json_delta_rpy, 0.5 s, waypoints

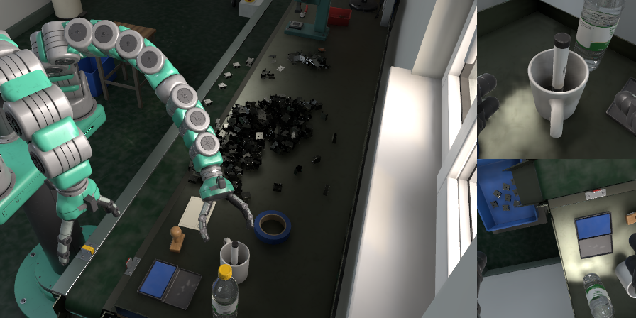R 585 -359 307, 0 0 -100, 13 99 0, 126, tips 0 -75 146, 12 74 147, -12 74 147. L 808 -107 121, 57 -64 -52, -74 -67 0, 109, tips 0 64 146, 12 -62 147, -12 -62 147. Camera 1073 -780 1072, -25 68 -69, 93 36 2

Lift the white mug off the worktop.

{"right": {"position": {"x": 0.1, "y": 0.1, "z": 0.0}}, "left": {"position": {"x": 26.5, "y": -31.4, "z": -45.3}, "rotation": {"roll": 0.1, "pitch": 0.0, "yaw": 0.2}, "grip": 0.81, "thumb": {"thumb_x": 0.0, "thumb_y": -3.4, "thumb_z": -0.2}, "index": {"index_x": 0.0, "index_y": 5.0, "index_z": -0.1}, "middle": {"middle_x": 0.0, "middle_y": 5.0, "middle_z": -0.1}}}
